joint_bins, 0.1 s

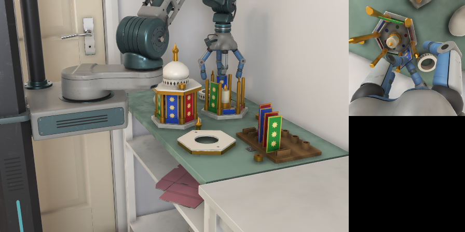R joints 21 -56 43 76 0 61 -41, 601 210 887, -1 -1 -100, 25 97 -1, 0, tips 0 -10 157, 64 0 158, 0 8 157, -64 0 157. Torso joints 583. Base. Camera -173 -1286 1304, 34 88 -33, 93 -37 -1

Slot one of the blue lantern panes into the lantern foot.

127 129 130 127 128 128 128 0 128 128 128 128 128 128 128 128 128 128 128 128 128 128 128 128
